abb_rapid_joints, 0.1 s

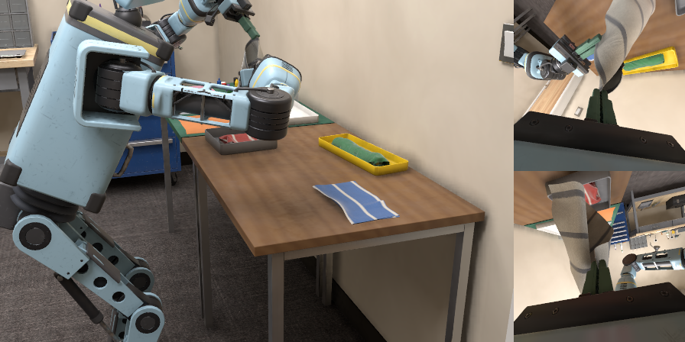R joints 108 33 -80 109 -66 29 -34, 468 74 1040, 0 95 -31, -100 0 -2, 2. L joints 120 50 -56 113 -79 74 -155, 496 125 1168, 36 -65 -67, 73 64 -23, 2. Torso joints 387. Base. Camera -32 -1584 1381, 28 90 -34, 95 -30 -1
T_ROB_R: MoveAbsJ [107.6,33.4,-79.5,109.3,-66.1,29.1,-33.6], vmax, fine, tool0;
T_ROB_R: g_MoveTo 1.9;
T_ROB_L: MoveAbsJ [119.6,49.7,-55.8,113.5,-79.2,73.9,-155.4], vmax, fine, tool0;
T_ROB_L: g_MoveTo 1.7;
Set_torso [387.4];
Set_base [0.0,0.0,0.0];

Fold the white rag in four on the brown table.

T_ROB_R: MoveAbsJ [108.7,34.3,-79.6,109.6,-66.2,30.5,-33.4], vmax, fine, tool0;
T_ROB_R: g_MoveTo 0.3;
T_ROB_L: MoveAbsJ [120.4,49.1,-56.6,112.3,-78.4,75.4,-149.2], vmax, fine, tool0;
T_ROB_L: g_MoveTo 0.0;
Set_base [0.0,0.1,0.0];
